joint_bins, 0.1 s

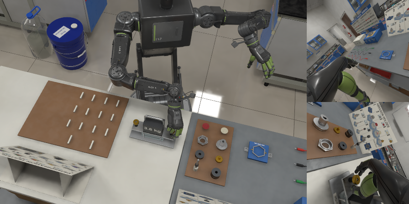R joints 79 15 -81 82 40 -84 49, 596 -39 99, 5 -28 -96, 98 20 -1, 36, tips 15 21 124, 24 72 125, 6 72 125, -10 40 66, -21 39 60. L joints 12 84 16 134 55 -96 63, 400 421 270, 22 13 -97, -83 -49 -26, 96, tips 15 12 123, 21 -106 124, 4 -106 125, -13 -107 122, -28 -104 102. Torso joints 423. Base. Camera 1348 -259 1510, -55 9 -83, 13 99 2

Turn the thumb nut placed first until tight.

130 132 125 131 132 136 123 96 128 128 128 128 128 128 128 128 128 128 128 128 128 128 128 128 128 128 128 128 128 128 255 128 128 128 128 128 128 128 128 128 128 128 128 128 128 128 128 128 128 128
